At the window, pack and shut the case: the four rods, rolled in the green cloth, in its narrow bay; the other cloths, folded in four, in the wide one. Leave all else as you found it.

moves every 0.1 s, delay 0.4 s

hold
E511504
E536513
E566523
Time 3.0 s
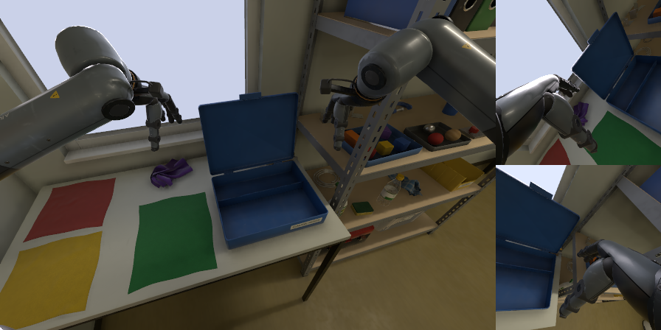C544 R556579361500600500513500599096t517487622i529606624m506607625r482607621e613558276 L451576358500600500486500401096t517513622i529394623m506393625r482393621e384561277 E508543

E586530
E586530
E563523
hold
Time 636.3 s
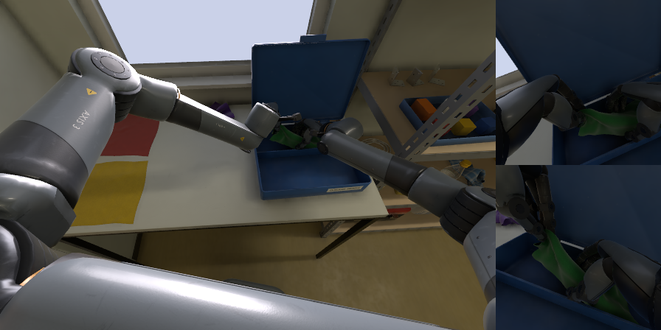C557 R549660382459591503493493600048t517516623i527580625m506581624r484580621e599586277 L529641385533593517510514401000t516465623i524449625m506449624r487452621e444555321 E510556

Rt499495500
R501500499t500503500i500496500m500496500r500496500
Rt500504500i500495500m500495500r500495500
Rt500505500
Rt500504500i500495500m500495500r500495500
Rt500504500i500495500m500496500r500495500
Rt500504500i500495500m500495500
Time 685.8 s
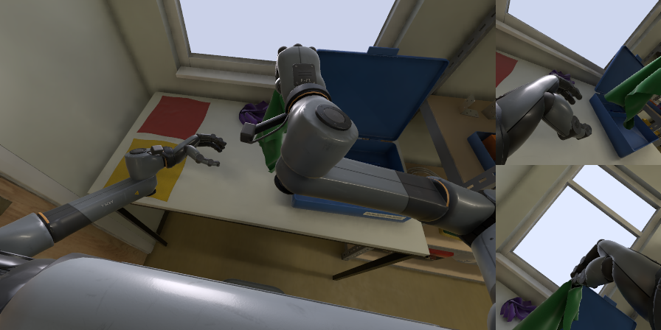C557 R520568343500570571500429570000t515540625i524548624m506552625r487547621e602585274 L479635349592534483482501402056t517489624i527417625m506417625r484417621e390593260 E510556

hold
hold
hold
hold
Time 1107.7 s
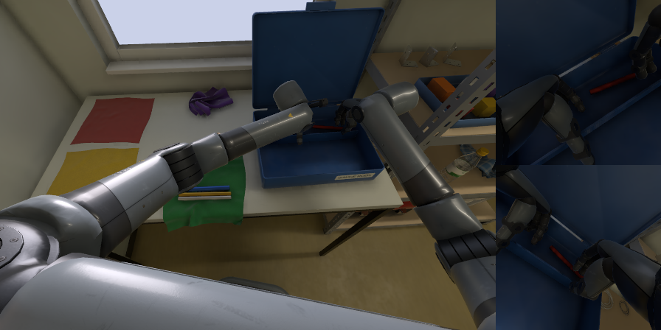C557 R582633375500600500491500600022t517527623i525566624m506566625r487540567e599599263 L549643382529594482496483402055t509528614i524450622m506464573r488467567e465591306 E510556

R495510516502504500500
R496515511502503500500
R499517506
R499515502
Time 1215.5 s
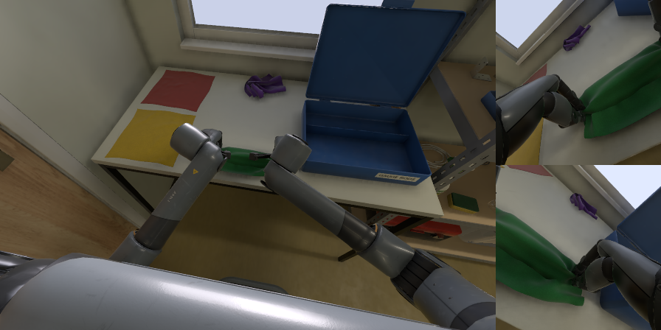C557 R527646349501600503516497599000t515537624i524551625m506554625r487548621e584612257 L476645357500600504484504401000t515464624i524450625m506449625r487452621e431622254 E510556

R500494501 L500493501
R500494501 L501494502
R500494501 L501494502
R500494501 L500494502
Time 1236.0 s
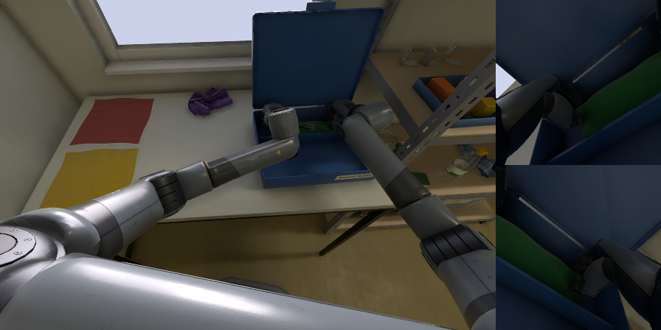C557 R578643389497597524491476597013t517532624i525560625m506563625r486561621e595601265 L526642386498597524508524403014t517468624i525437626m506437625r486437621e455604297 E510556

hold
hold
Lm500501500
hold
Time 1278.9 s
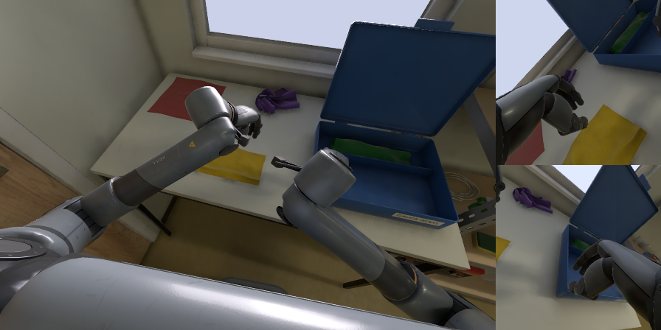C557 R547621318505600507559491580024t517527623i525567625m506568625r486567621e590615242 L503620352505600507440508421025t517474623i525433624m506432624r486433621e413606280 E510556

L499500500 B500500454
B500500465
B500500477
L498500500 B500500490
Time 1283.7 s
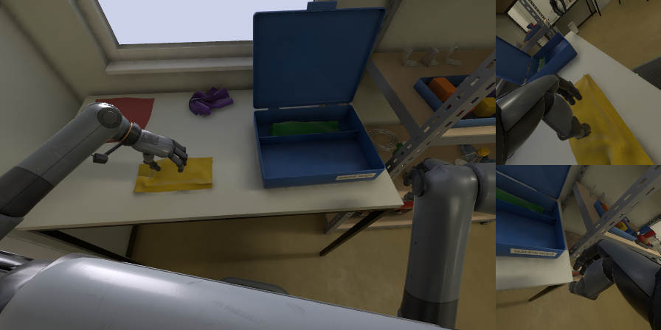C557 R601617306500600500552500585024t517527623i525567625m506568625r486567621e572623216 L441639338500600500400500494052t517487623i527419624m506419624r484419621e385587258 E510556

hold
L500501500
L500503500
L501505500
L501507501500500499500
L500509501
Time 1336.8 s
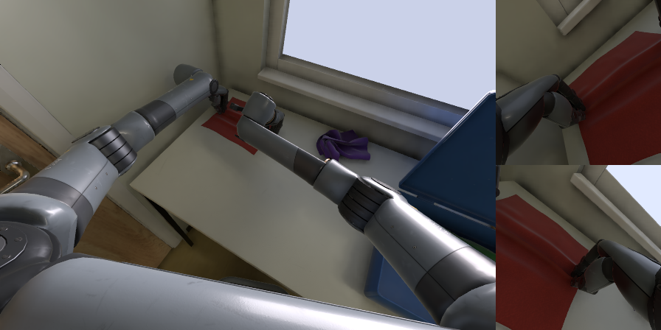C557 R520647382499600499556501583000t516535624i524549625m506552625r487547621e559594287 L476646413501600501443501418000t517462623i524449624m506451624r487452621e432585311 E510556

R500478499501500499500 L501477499499500500500
R500478500 L500478500
R500477500501500499500m500492496 L500477500500500499500
R500477499 L500478498501500499500
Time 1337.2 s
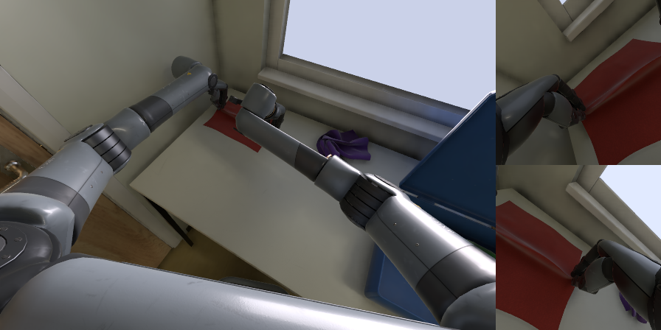C557 R520641382499600499556501583000t516537624i524550625m506550624r487547621e560593287 L476641413500600500443500418000t517462623i524449624m506451624r487452621e430583310 E510556

R501477497501500499500 L501477498502500499500
R501478497501500499500 L502478497502500499500
R502479496502500498500e508495503 L502478496502500498500
R503480494503500498500e513493503 L504480493503500498500
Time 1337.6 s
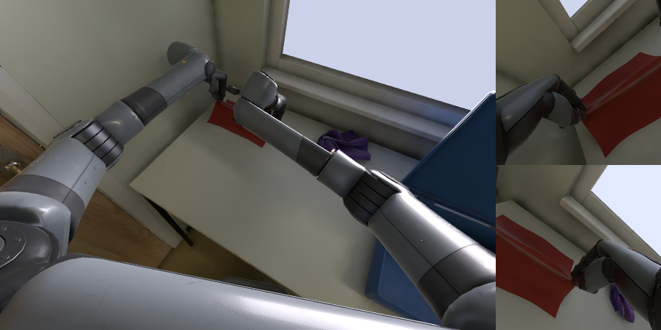C557 R520630381501600501556499583000t516538624i524550625m506551625r487547621e561592288 L476629412500600500443500418000t517462623i524449624m506451624r487452621e427581311 E510556

R507483490503500498500e516498499 L508484489503500498500
R512487487503500498500e517504495 L512488486503499498500
R515492485502499498500e519507492 L514493483503499498500
R516494485502499498500 L515494483502499498500
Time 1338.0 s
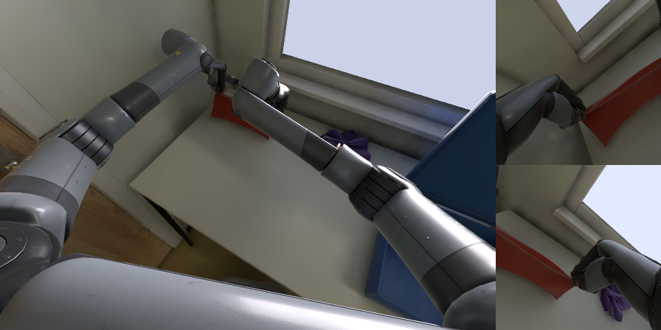C557 R521621380503600504556495583000t516538624i524550625m506551625r487547621e563590289 L477620411503600504443505418000t517462623i524449624m506451624r487452621e423579310 E510556

R515496485502499498500 L515496483502499498500
R515497484502499498500 L515497483
R516497484502499498500 L515497483502500499500
R516497484502499499500 L515498483502499498500e495504494
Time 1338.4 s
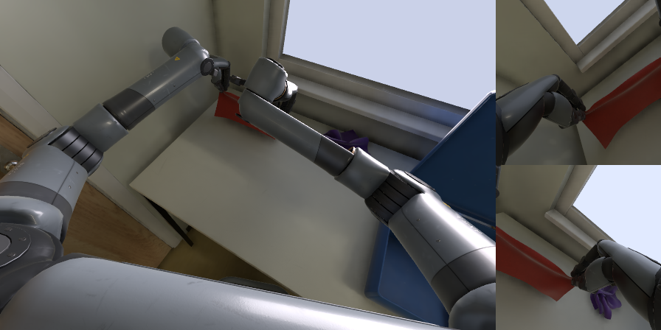C557 R526616375506600508555490583000t516538624i524550625m506551625r487547621e571591288 L482615405505599509445510417000t517461623i524449624m506451624r487452621e418581307 E510556

R516498484502500499500 L516498483502499498500
R516498484502500498500 L515499483502499499500
R517499485502499498500 L515499483502500499500
R517500485 L516499484502500498500
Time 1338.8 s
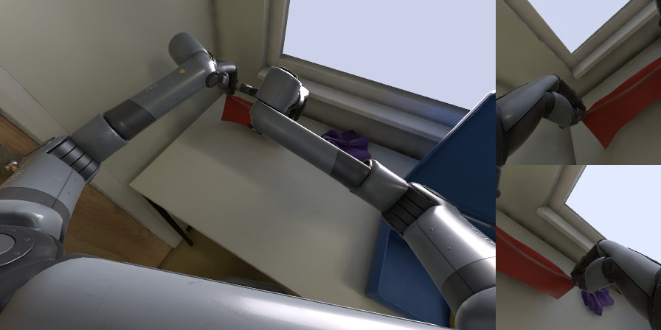C557 R533614368508599512553486583000t516538624i524550625m506551625r487547621e579594283 L489614397507599512446514417000t517461623i524449624m506451624r487452621e416584304 E510556

R516500484501499499500 L516500483502499498500
R516500484502499498500e518502485 L516500483502499499500
R516500484502500498500e519500485 L516501483502499499500
R516501484502500499500 L516501483
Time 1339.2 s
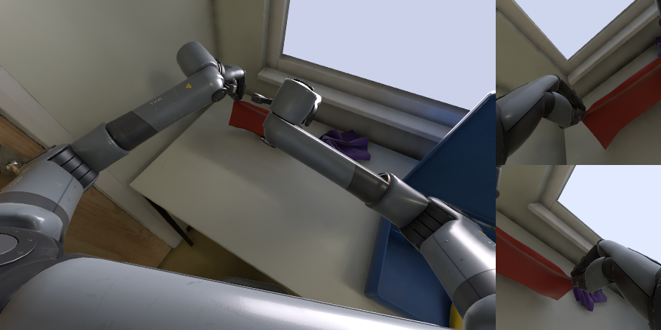C557 R540614361510598515552482583000t516538624i524550625m506551625r487547621e587597276 L495613390509598515447517417000t517461623i524449624m506451624r487452621e414587301 E510556

R516501485502499499500 L515501483502500499500
R516501485 L516501483502500499500
R516501484501500499500 L516501484502499499500
R516501484502500498500 L516501484
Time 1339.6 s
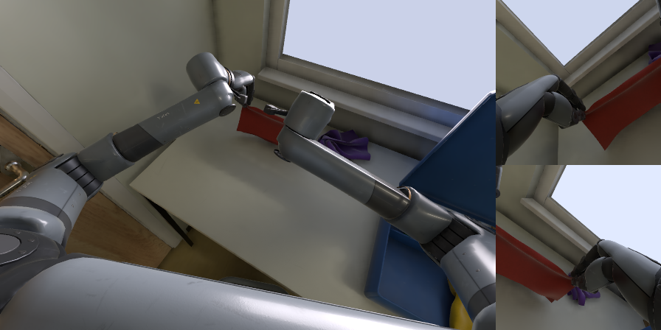C557 R547613354512598518551479583000t516538624i524550625m506551625r487547621e594598270 L502613383511598518449521417000t517461623i524449624m506451624r487452621e415591299 E510556

R517502485 L516502483501500499500
R517502485501499499500 L515502484502500499500
R514502486501499499500 L514502485502499499500
R512502488e513495484 L512502487
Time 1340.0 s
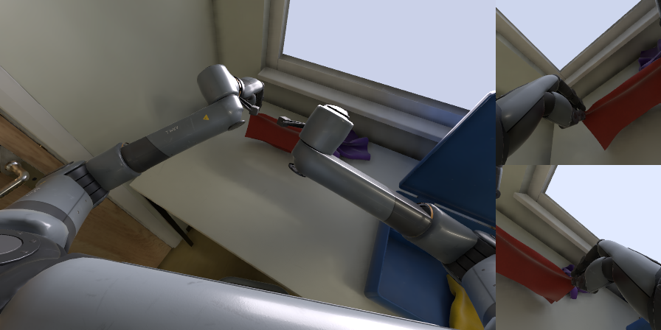C557 R554614348513597521550476583000t516538624i524550625m506551625r487547621e601599261 L509614376512597521450524417000t517461623i524449624m506451624r487452621e417595297 E510556

R510502491501500499500 L509502491
R507502494 L506502494
L503501497
L501500499
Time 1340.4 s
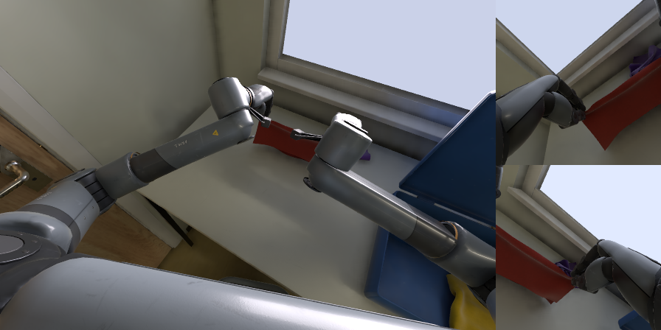C557 R560615341514596523549473583000t516538624i524550625m506551625r487547621e607598253 L515614369514596523451527417000t517461623i524449624m506451624r487452621e420598295 E510556

hold
hold
hold
hold
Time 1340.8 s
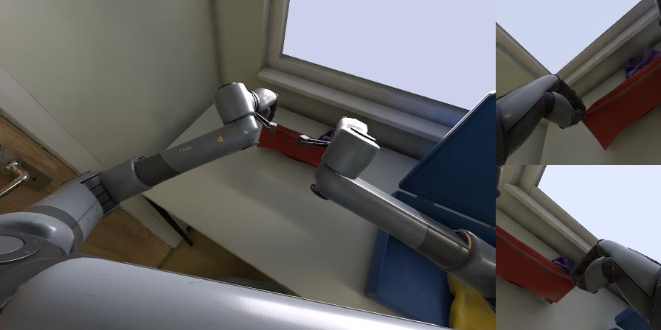C557 R563615339515596524548472583000t516538624i524550625m506551625r487547621e610597249 L517615367513596523451527417000t517461623i524449624m506451624r487452621e422600295 E510556

hold
hold
hold
L500500500501500500500
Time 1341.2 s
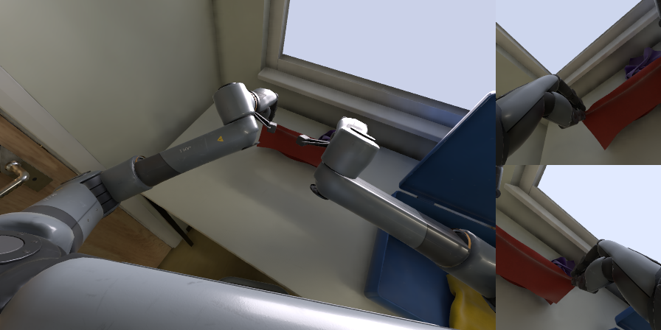C557 R563615339515596523548472583000t516538624i524550625m506551625r487547621e610597249 L517615367514596523451527417000t517461623i524449624m506451624r487452621e422600295 E510556

hold
hold
hold
hold
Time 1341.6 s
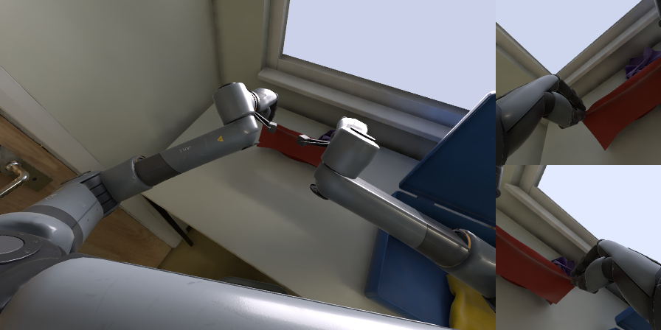C557 R563615339515596523548472583000t516538624i524550625m506551625r487547621e610597249 L517615367514596523451527417000t517461623i524449624m506451624r487452621e422600295 E510556

hold
hold
hold
hold
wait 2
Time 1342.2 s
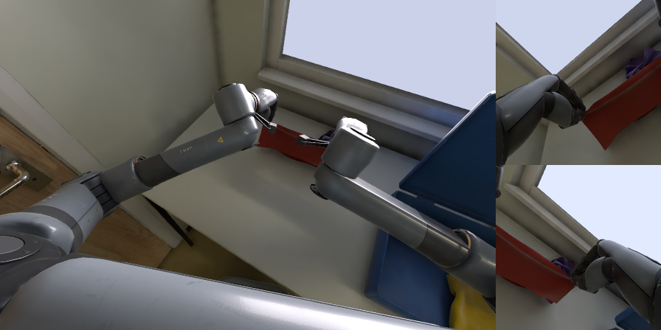C557 R563615339515596523548472583000t516538624i524550625m506551625r487547621e610597249 L517615367514596524451527417000t517461623i524449624m506451624r487452621e422600294 E510556

hold
hold
hold
hold
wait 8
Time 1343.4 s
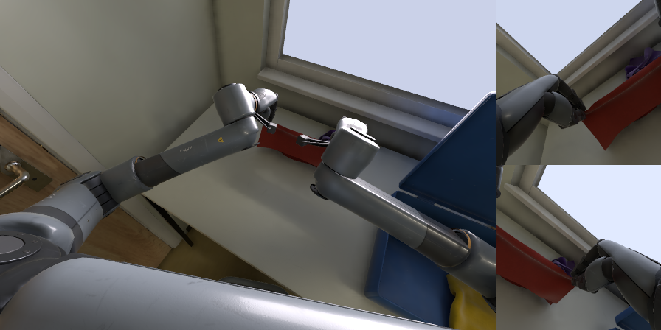C557 R563615339515596523548472583000t516538624i524551625m506551625r487547621e610597249 L517615367514596524451527417000t517461623i524449624m506451624r487452621e422600294 E510556

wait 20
R500498498500500501500 L500498498
R499496496 L499495496499500500500
R497494493499500501500 L498493494
R496493491498499501500 L497491492499500501500
R494494488497499501500 L495493488498500501500
R493495486497500502500 L494494486498500501500
R492497485 L492496485498500501500
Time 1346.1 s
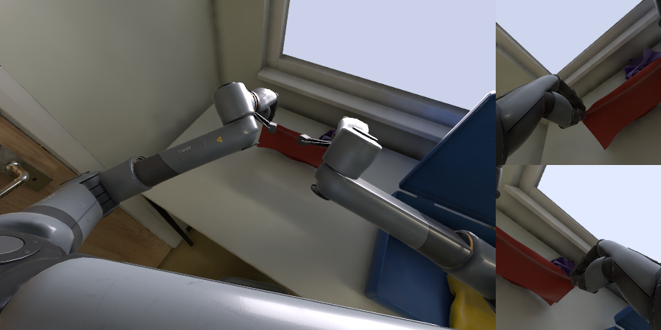C557 R563615339514596524549473583000t516538624i524551625m506551625r487547621e610597248 L517614366514596523451527417000t517461623i524449624m506451624r487452621e421600294 E510556

R492498485498500501500 L492498484497500502500
R492498485497500501500 L492499484
R491499485497500501500 L492499485498500501500e490498496
R491500484497500501500e499502500 L491499485497500501500
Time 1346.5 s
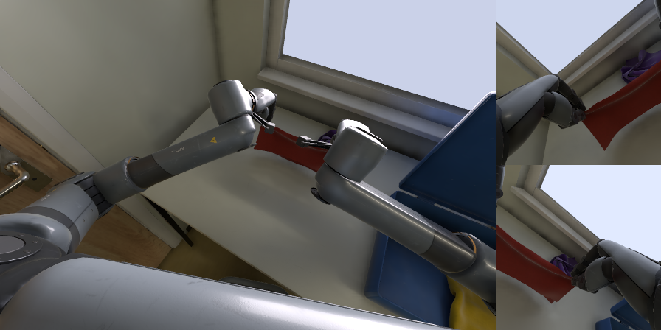C557 R560612333511597520549477584000t516538624i524551625m506551625r487547621e610598248 L515611361512597521450524417000t517461623i524449624m506451624r487452621e419599294 E510556

R491500484497500501500 L491499485497500502500
R492499485498500501500 L492499485498500502500
R492499485498500502500 L492500485497500502500
R491500485497500502500e491510497 L491500485
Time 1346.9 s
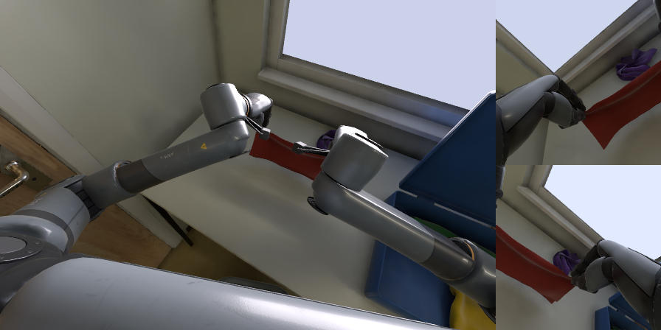C557 R556611326510598517549481585000t516538624i524551625m506551625r487547621e609599247 L511610354511598518450521416000t517461623i524449624m506451624r487452621e416599291 E510556

R491501486497500501500e480522491 L491500485497500501500
R491502486497500501500e471529485 L491502485497500502500
R492504485e470527482 L491503486497500502500
R493505487498500501500e475522484 L493504487498500501500
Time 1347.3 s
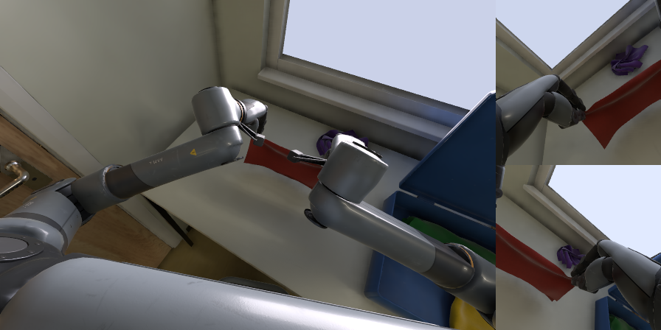C557 R552611319507599513549485586000t516538624i524551625m506551625r487547621e608600246 L507610347508599514450516415000t517461623i524449624m506451624r487452621e412599289 E510556

R494505489498500501500e479516487 L495504489498500501500
R495503492e484510490 L496504492
R497503494499500500500e490506493 L497503494499500501500
Re495503497 L498502497
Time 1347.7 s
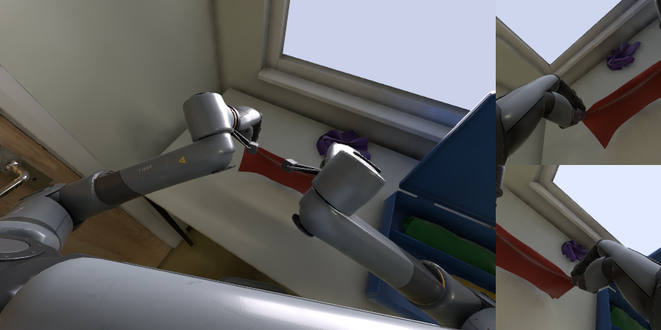C557 R549612313505599510549489586000t516538624i524551625m506551625r487547621e597611240 L504611341506599510449512415000t517461623i524449624m506451624r487452621e409598286 E510556

hold
hold
hold
hold
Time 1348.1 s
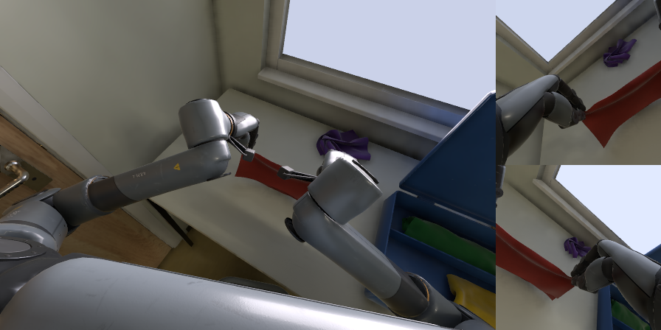C557 R547613310504600508550491586000t516538624i524551625m506551625r487547621e591616236 L502613337505600509449510414000t517461623i524449624m506451624r487452621e407598284 E510556

hold
hold
hold
hold
hold
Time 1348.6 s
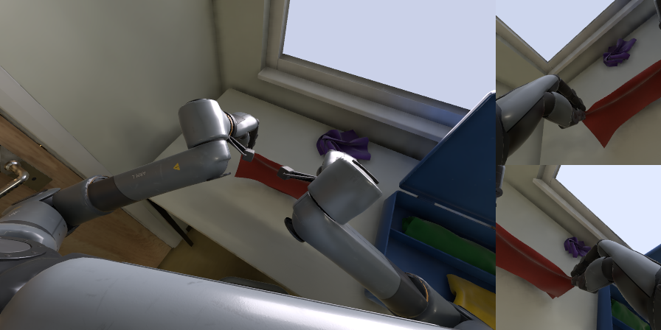C557 R547613310504600508550491586000t516538624i524551625m506551625r487547621e590616235 L502613338505600508449510414000t517461623i524449624m506451624r487452621e406598284 E510556

hold
R499502500499500501500 L500501500499500500500
R499504501e492504495 L500504501
R500506502499501500500e490505492 L501506502499500501500
R501508502499501500500e491505492 L501508502498500501500
R502510503499500501500e493505491 L502509503498500501500
R502511504499500501500e493504491 L503510504
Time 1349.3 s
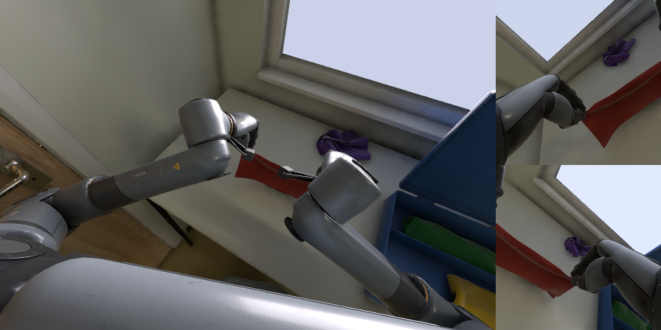C557 R547614310504600507550492586000t516538624i524551625m506551625r487547621e590616235 L502613338505600508449509414000t517461623i524449624m506451624r487452621e407599284 E510556

R503510505e493503492 L503510506499500501500
R504510506499500501500e494503493 L503510506
R504510506e496502495 L504510506499500500500
R504509506499500501500 L504509507499500501500
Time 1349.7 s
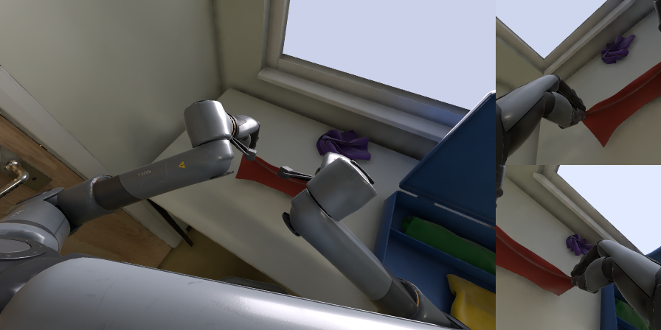C557 R547618311503600505550494586000t516538624i524551625m506551625r487547621e586618232 L502617339503600505449506414000t517461623i524449624m506451624r487452621e408599284 E510556

R504509507 L504509507499500501500
R505508508499500501500 L504508507499500501500
R505508508498500501500 L505508508498500501500
R505508507498500501500 L505508508
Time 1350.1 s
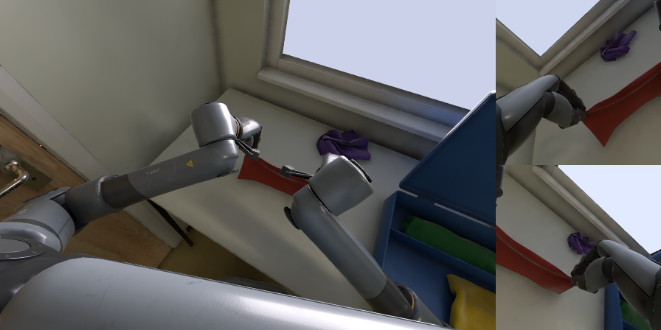C557 R549622314502600504550496586000t516538624i524551625m506551625r487547621e584620229 L504621341503600504449504414000t517461623i524449624m506451624r487452621e409600285 E510556

R505508508 L505508508499500501500
R505508508499500501500 L504508507498500501500
R505508508498500501500 L505508507
R505508508498500501500 L505508508499500501500
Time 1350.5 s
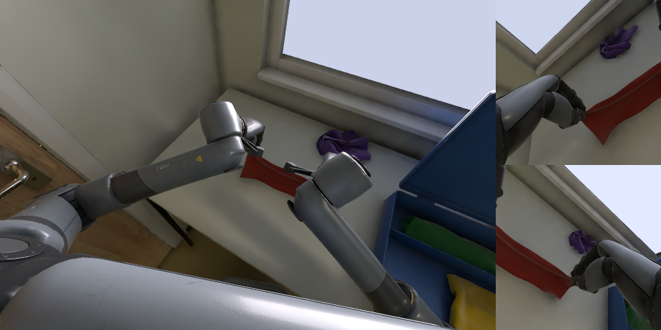C557 R551626317500600501550499586000t516538624i524551625m506551625r487547621e584620229 L506625345501600501449501414000t517461623i524449624m506451624r487452621e412600287 E510556

R504508508499500501500 L504508508499500501500
R504508507499500501500 L504508508498500501500
R505508507499500501500 L504508508
R505508508498500501500 L505508508499500501500
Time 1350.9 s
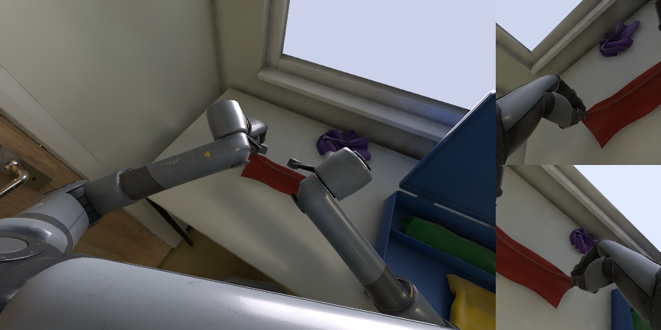C557 R553629320499600499550502586000t516538624i524551625m506551625r487547621e584620230 L508628348500600499449499414000t517461623i524449624m506451624r487452621e415601289 E510556

R505508508 L505508507498500501500
R505508508499500501500 L505508507
R504508507499500501500 L504508508499500501500
R504508507499500501500 L504508508499500501500
